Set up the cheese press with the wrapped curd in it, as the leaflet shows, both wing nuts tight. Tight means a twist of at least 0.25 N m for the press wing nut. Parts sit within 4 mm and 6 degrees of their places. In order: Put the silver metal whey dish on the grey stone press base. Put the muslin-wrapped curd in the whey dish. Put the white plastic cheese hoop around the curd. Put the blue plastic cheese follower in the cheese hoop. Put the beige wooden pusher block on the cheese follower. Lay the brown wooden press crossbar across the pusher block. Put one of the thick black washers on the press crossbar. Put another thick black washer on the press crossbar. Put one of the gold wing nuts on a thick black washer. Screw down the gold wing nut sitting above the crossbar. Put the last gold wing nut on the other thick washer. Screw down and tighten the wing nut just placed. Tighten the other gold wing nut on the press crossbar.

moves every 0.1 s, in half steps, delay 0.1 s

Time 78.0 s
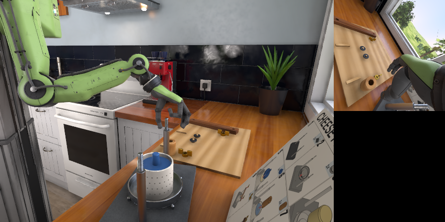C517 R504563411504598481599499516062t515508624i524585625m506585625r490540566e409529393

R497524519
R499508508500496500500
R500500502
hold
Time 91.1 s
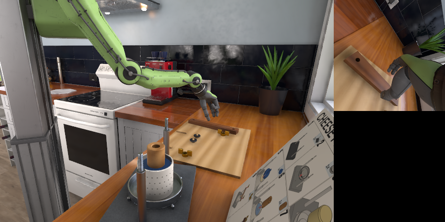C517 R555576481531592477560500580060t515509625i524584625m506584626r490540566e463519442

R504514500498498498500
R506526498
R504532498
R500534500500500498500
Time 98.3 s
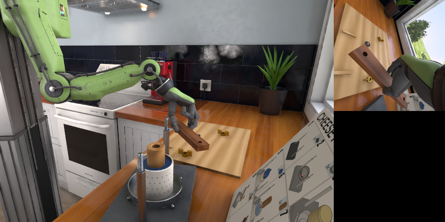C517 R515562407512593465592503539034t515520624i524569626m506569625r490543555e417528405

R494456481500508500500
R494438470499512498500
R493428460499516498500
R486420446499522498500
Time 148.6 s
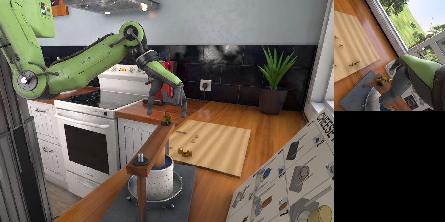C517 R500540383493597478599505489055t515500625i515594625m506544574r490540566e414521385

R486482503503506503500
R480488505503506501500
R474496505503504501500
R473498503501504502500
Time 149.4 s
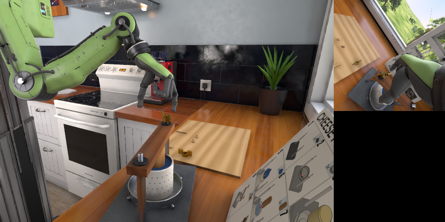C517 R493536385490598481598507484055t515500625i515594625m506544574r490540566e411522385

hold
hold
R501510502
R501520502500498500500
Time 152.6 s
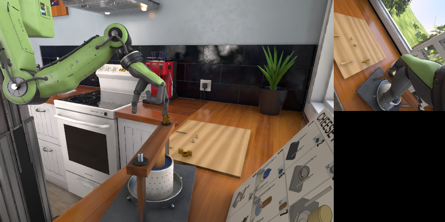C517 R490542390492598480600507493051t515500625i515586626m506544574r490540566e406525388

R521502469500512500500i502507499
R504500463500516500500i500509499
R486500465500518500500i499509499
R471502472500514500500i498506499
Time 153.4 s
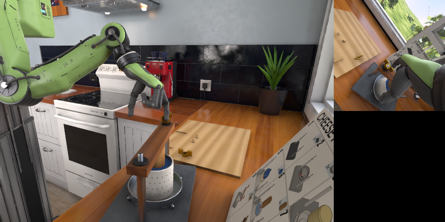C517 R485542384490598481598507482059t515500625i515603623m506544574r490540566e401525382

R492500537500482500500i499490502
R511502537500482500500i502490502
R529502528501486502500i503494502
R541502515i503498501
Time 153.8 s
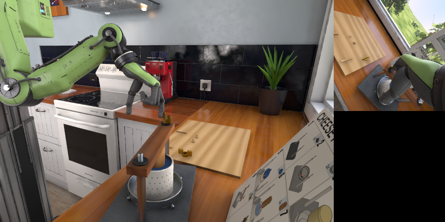C517 R486542390492598480600507493052t515500625i513590626m506544574r490540566e402526387

R541502496500500500500i503501500
R533502480500506500500i502504500
R519500468500512500500i501507499
R502500463500516500500i500509499
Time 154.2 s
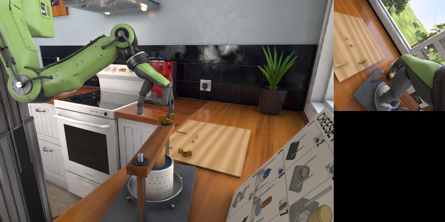C517 R493542387491598480599507489052t515499625i517588626m506544574r490540566e408524386

R484502465500516500500i498509499
R467502473500514500500i498506499
R458502489
R454500503500502500500i497498500
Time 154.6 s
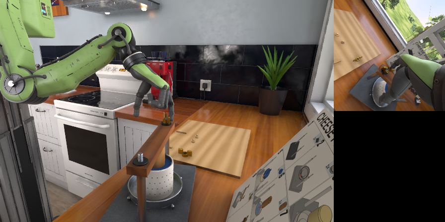C517 R488543383490598481598507480058t515500625i517601624m506544574r490540566e404524382

R462500519500492500500i497494501
R475500532500486500500i498491501
R495500535501484502500i501490502
R514500535501482502500i503491502
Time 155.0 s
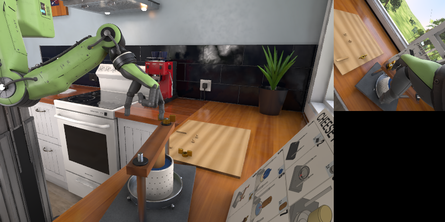C517 R483543387491598480599507488055t515500625i512595624m506544574r490540566e400526384

R533502527500486500500
R543502513i503498501
R540502493500502500500i502502500
R533502478500508500500i502505500
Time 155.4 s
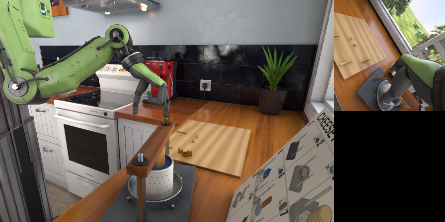C517 R491543390492598480600507493051t515499625i516586626m506544574r490540566e406525388

R516502467500512500500i501507499
R502500463500516500500i500509499
R497502473i498508498
Ri498505499
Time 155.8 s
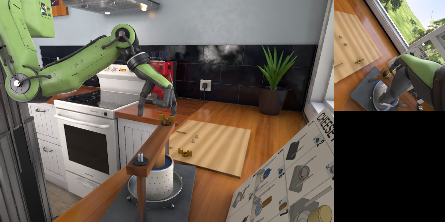C517 R493543384491598481599507484055t515499625i518595625m506544574r490540566e408523384

R496500495i497502499
hold
Ri497499500
R499500496500502500500i497497500
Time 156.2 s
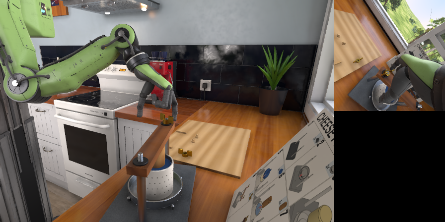C517 R493543384490598481599507484057t515500625i516598624m506544574r490540566e407523384

R499490496t500504499i499496501
R499472498500504500500t501509494
R504466511499498498500t500511487
R512478530501488496500t501511484
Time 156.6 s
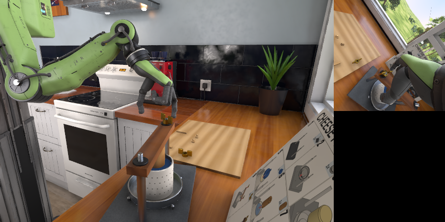C517 R493539384491598481599506484045t515509619i515595625m506544574r490540566e409523384

R524508551502478495500t501510488
R537542565506474498500t499502500i500493501
R546570567504472499500t500508502i502477500m500500498r500500498
R551586556501472496500t500502498i500495497m500500501r501500500
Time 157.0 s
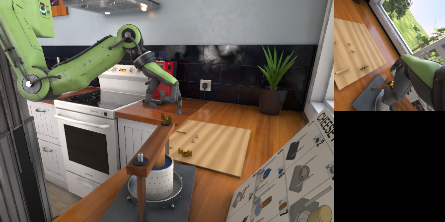C517 R501546397496598482600504502032t515518611i515584626m506544574r490540566e411524394

R550594546497472492500t500499495i500495483m500500501r500500501
R548596536495474491500i500499482r500500501
R546592529492476490500t500500499i501494487
R540580524492480490500t501509498i500496502m500500499r500500499
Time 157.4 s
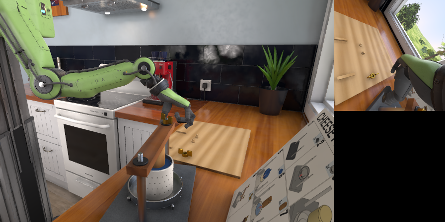C517 R512566405505598478598500522028t516518606i516577608m506544575r490540566e414524402

R531566521494484489500t502518496i502487499m500500497r500500497
R523550517495488491500t501502500i501495497m500500499r500500499
R514532510495492493500t501504499i502490492m500500498r500500499
R505514502t499490502i499507500m500500502r500500502
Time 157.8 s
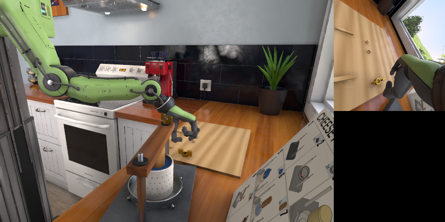C517 R517578408513596475595496531013t517527605i518567606m506544572r490540564e417523405

hold
hold
hold
R501516502500500500500
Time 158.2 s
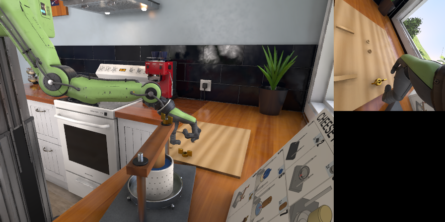C517 R517578408513596475595495531024t516520606i516574608m506544574r490540566e417523405

R503532503
R503540503
R501542502500498500500
R498536501
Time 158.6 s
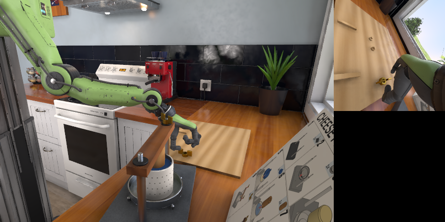C517 R518586408513596475595495532024t516520606i516574608m506544574r490540566e419522406

R498526501
R500512500
hold
R500500500
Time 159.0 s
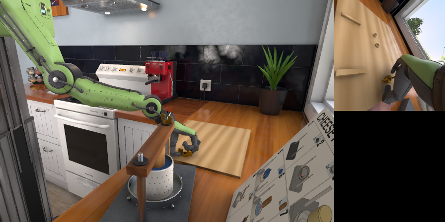C517 R518590408513596475595495532024t516520606i516574608m506544574r490540566e420521406

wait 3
Rt501504500i501495500
hold
Ri501495500
Rt500503500i500495500
Ri500495500
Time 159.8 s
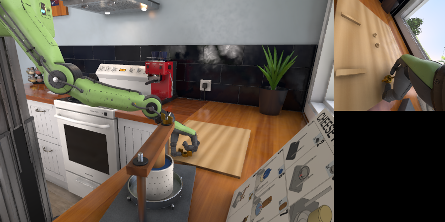C517 R518590408513596475595495532017t517524606i517568608m506544574r490540566e420521406

Rt500502500i500495500
Rt501503500i501495500
Rt501503500i501495500
Rt501504500i501495500
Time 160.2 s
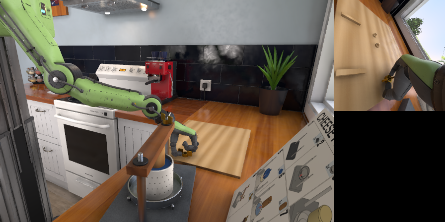C517 R518590408513596475595495532010t518528606i518562608m506544574r490540566e420521406

Rt500499500i500499500
Rt500502499i500498498m500500499r500500499
Rt500504498i501496497m500500497r500500497
hold
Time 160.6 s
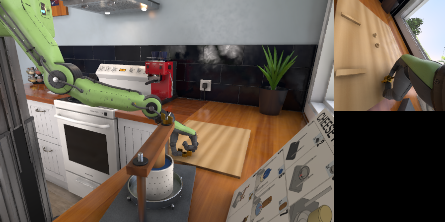C517 R518590408513596475595495532009t518529606i518561608m506544573r490540565e420521406

Rt500504498i501494498m500500497r500500497
Rm500500497r500500497
Rm500500497
R500498500m500500497r500500497
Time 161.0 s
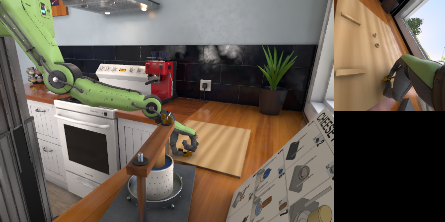C517 R518590408513596475595495532008t518530606i518562608m506544569r490540561e420521406

R500494500
R502490499m500500497r500501497
R502486499
R500478500m500500497r500501498
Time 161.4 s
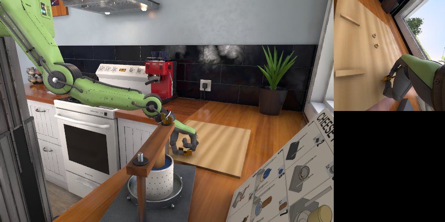C517 R518588408513596475595495532008t518530606i518562608m506544566r490541558e419521406

R500468500500502500500
R502450493500504500500
R505434484501508502500m500501499r500501499
R509418471501510502500
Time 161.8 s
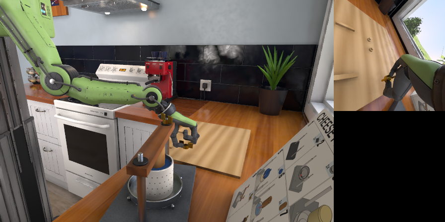C517 R518578407512596476595495529008t518530606i518562609m506544564r490542556e418522404

R512404462501512502500
R510396454501516502500
R508394449500516500500
R506400451498516501500
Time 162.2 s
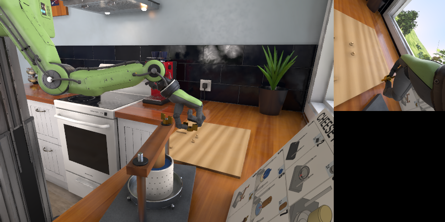C517 R520556397509596475598496519008t518530606i518562609m506545563r490542556e420520398

R505412458498514501500
R503428465500512500500
R502446474499510498500
R500466481
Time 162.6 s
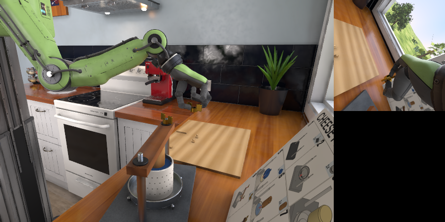C517 R521540390507596473599495510008t518530606i518562609m506545563r490542556e424517393

R499484492500502500500
hold
hold
hold
R500500500500500500500
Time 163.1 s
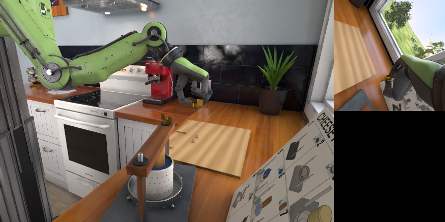C517 R521538389507596473600495509008t518530606i518562609m506545563r490542556e425516393

hold
B500500491
B500500475
R499500498 B500500458
R496500495 B501500445
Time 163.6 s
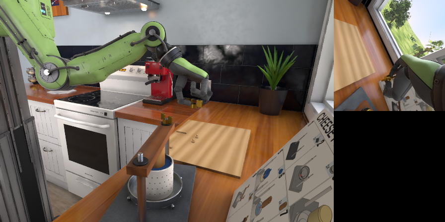C517 R518538381505596473600496504008t518530606i518562609m506545563r490542556e421516388

B501500437
B500500433
B500500436
R499498503500500500500 B501500446
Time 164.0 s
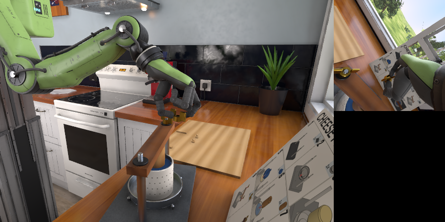C517 R501538351500596472599495484008t518530606i518562609m506545563r490542556e408516376

B501500458
B501500473
B501500489
R503498503
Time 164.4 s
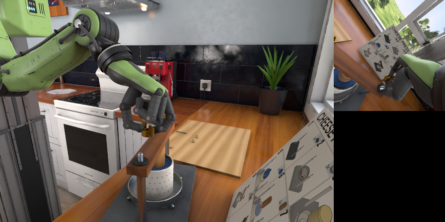C517 R489538335497596472596495473008t518530606i518562609m506545563r490542556e401516372

R503498503
hold
hold
Rt499502499r500501500
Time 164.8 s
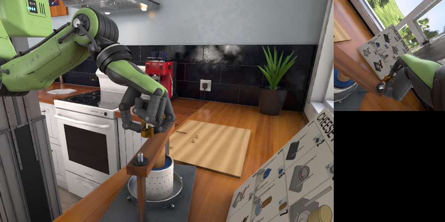C517 R490538336497596472596495474008t518530606i518562609m506545563r490542556e402516372

hold
hold
R495508494500502500500
R489518483500506500500
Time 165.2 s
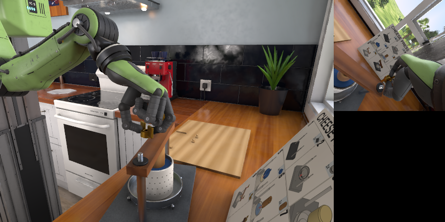C517 R490538335497596472596495474008t518530607i518561609m506545563r490543556e401516372

R486520480500506500500
R487516484499504498500
R494508492
R499502498500502500500
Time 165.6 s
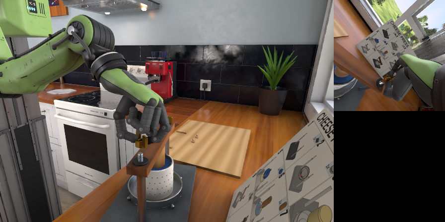C517 R487542332496596472595495470008t518530607i518561609m506545563r490543556e398517370

hold
hold
R499502498503504497500
R499504498506510495500
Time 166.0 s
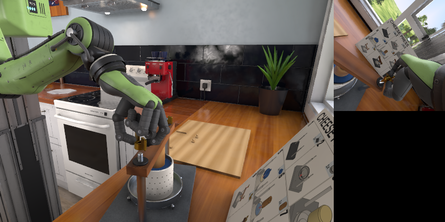C517 R488542332496596473595495469008t518530607i518561609m506545563r490543556e399517370

R497504500509514495500
R497504500511516494500
R500506500508512494500
R500508500506508495500
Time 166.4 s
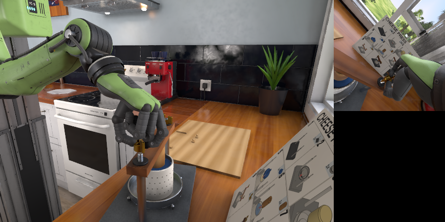C517 R487543332498598480591493459008t518530607i518561609m506545563r490543556e398517370

R499508498
R499506498
R500506500
R501506502
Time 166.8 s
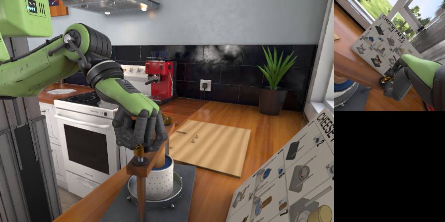C517 R487545331499598481590493457008t518530607i518561609m506545563r490543556e397518370

R501506502
R500502500
hold
hold
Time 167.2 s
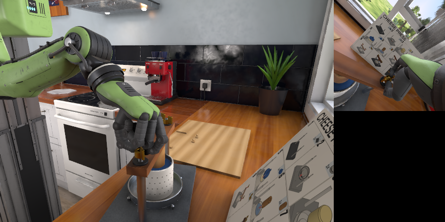C517 R487546332499598482590493457008t518530607i518561609m506545563r490543556e397518370

hold
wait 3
R499504498
R500506497
R500508497
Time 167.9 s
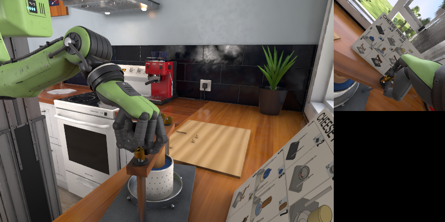C517 R487546332499598481590493457008t518530607i518561608m506545563r490543556e397518370

R502508499
R502508499
hold
hold
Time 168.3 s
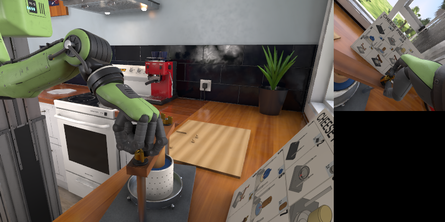C517 R487547332500598481590492457008t518530607i518561608m506545563r490543556e397518370

R500506497t499502499i500497499
Rt501500500i500499500
Rt500498500i500502500
R500504497t500497500i500503500
R500494500t500496500i500505500
R500484500501502502500t499492500i499509500m500499503r500499502
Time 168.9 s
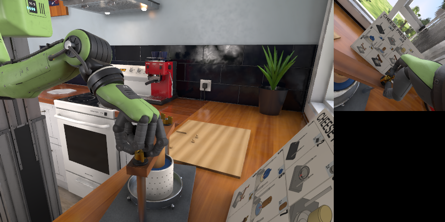C517 R487547331499598482590493457012t518527607i518563608m506545563r490543556e397518370

R501476502503504503500t498487503i498515501m500500506r500499505
R501476502504504505500t497484510i497521513m500500506r500499505
R501478502504504505500t498482516i498520517m500500506r500499505
R501480502504504505500t501486513m500499505r500499505
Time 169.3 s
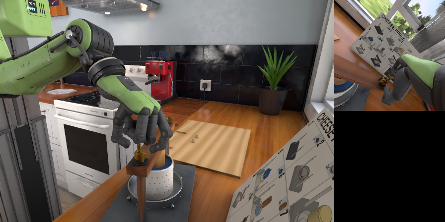C517 R487542332496599484589496454038t515511615i515585618m506544569r490542561e400516369

R501478502504504505500t502492506i500506504r500498504
R498480504505504506500t500497501m500500502r500499503
R495484507505504506500i500501500
R492488509504504505500
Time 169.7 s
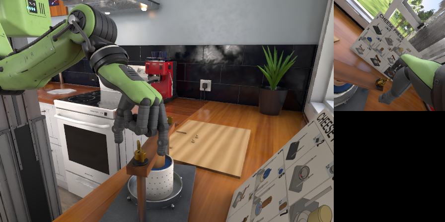C517 R487538332492599487588501452054t516500624i515595626m506544574r490540566e403514369

R489492512504502505500
R486494514504502505500
R483496517504502505500
R481498515503502503500
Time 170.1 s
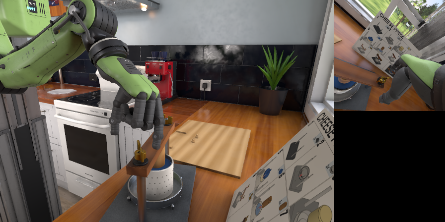C517 R484536335488599490586505450054t515500624i515594626m506544574r490540566e403514369

R489500509501502502500
R497500503
hold
hold
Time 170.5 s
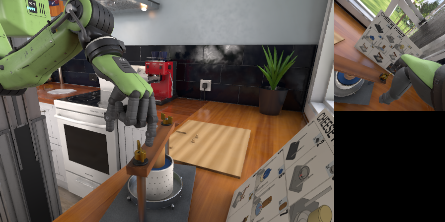C517 R482536337487599491586507449054t515500624i515594626m506544574r490540566e402515370

hold
R501510502
R502522499
R502528499500498500500
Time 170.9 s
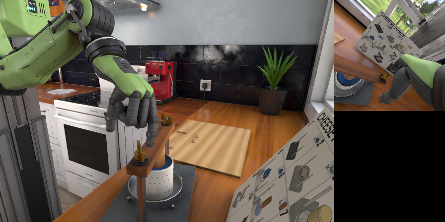C517 R482538337487599491586507449054t515500624i515594626m506544574r490540566e401515370

R499524498
R487514493500506500500
R473504486500512500500
R464500493500510500500
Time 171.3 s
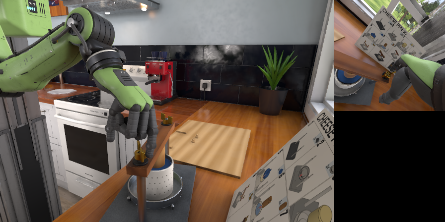C517 R481542335487599492585507447055t515500624i515595625m506544574r490540566e398517369

R458500506500506500500
R464500522500500500500i499497500
R475500533501494502500
R495500538501488502500i500494501
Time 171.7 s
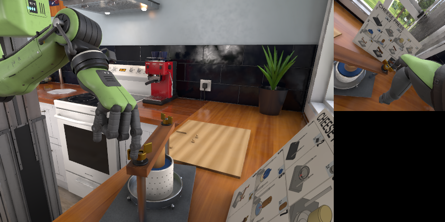C517 R473542338487599492583506445056t515500624i514598624m506544574r490540566e392520370

R513500535500484500500i501494501
R530500527500484500500i502494501
R541500513500488500500i502497501
R543500493
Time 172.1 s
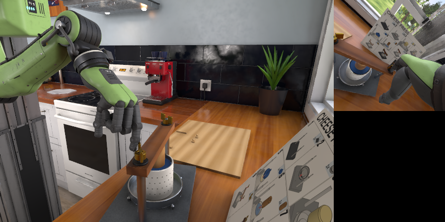C517 R476542343488599491588507454052t515500624i514590625m506544574r490540566e396520374

R538502477500500500500i502503500
R523502468500508500500i502505499
R505500462500512500500i501509499
R485500466500514500500i499509499
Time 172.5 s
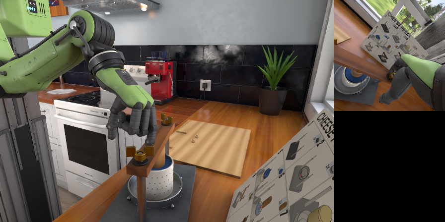C517 R482542339487599491587507452051t515500624i517588626m506544574r490540566e400517371

R470500473500514500500i498508499
R461500490500512500500
R457500507i497501499
R465500523500498500500i497498500
